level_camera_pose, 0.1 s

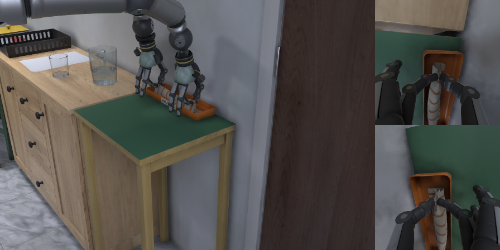R 17 535 1298, 16 98 14, -77 21 -60, 0, tips 0 -13 144, 23 78 145, 0 5 144, -23 78 145. L -118 534 1471, 17 98 13, 77 -21 60, 0, tips 0 13 144, 23 -78 145, 0 -5 144, -23 -88 141. Base. Camera 589, 0 44 90, 100 0 0
R504634574516598514423521440000t500500500i500500500m500500500r500500500 L470634618517598513577479560000t500500500i500500500m500500500r500500500 B500500500

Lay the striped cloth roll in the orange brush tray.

R506636575516598513423520440000t500511495m500484492 L471636618516598512577480560000t500489495m500515492r500500499
